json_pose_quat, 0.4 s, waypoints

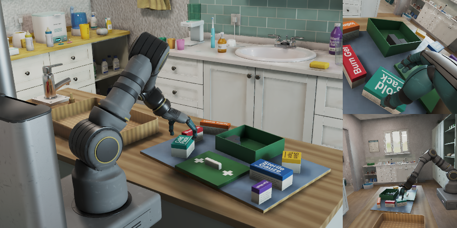R 518 90 81, 30 9 -95, 29 -96 0, 65, tips 13 0 105, 18 78 105, 3 78 105. Base. Camera -587 -741 657, 74 58 -34, 61 -79 -3
{"arm": {"position": [0.518, 0.090, 0.081], "rotation": [0.023, -0.977, -0.143, -0.159], "gripper": 0.065, "thumb": [0.013, 0.000, 0.105], "index": [0.018, 0.078, 0.105], "middle": [0.003, 0.078, 0.105]}, "base": [0.000, 0.000, 0.000]}

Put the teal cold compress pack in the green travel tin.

{"arm": {"position": [0.518, 0.090, 0.053], "rotation": [0.023, -0.976, -0.148, -0.159], "middle": [0.004, 0.079, 0.105]}}
